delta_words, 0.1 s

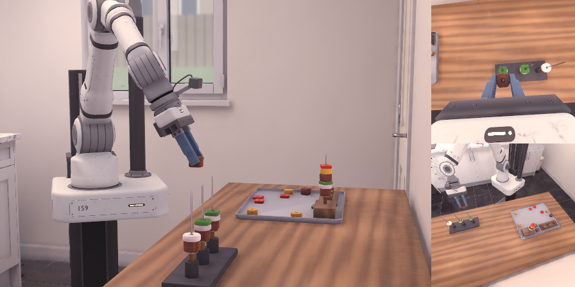R -45 201 1363, 48 87 -11, -23 1 -97, 29. Base. Camera 432, 0 12 99, 100 0 0

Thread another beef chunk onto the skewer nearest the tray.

R right 8 near 1 close 2 B500500500
